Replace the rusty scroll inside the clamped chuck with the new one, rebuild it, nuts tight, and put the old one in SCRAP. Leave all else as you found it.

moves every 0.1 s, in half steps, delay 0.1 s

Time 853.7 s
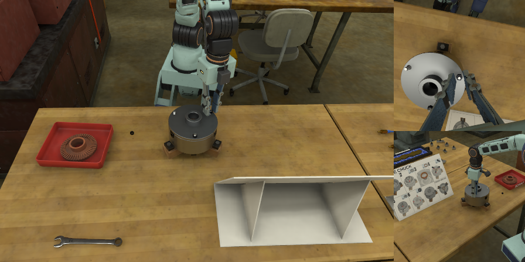C546 R520645413500600500586500551020e495546492

hold
hold
hold
R500500500500456500500
R500500500500414500500
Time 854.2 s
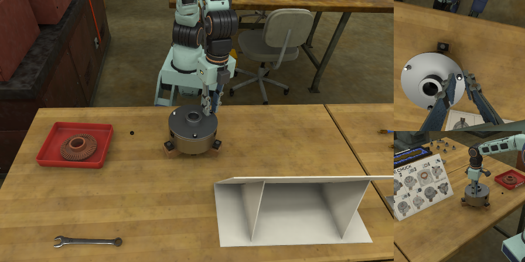C546 R520645412500600500584500554020e495546492

R500502500500398500500
R500502500500396500500e486502496
R500500500500396500500
R500498500500396500500
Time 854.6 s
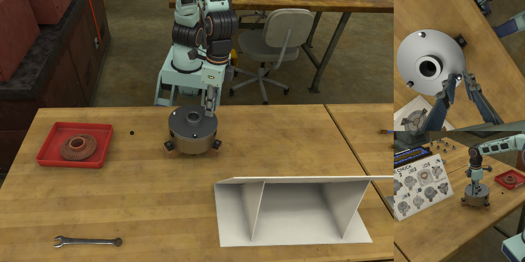C546 R520645412500600500514500599020e493546491

R500500500500396500500
R500500500500396500500
R500500500500396500500
R500500500500396500500e485502494
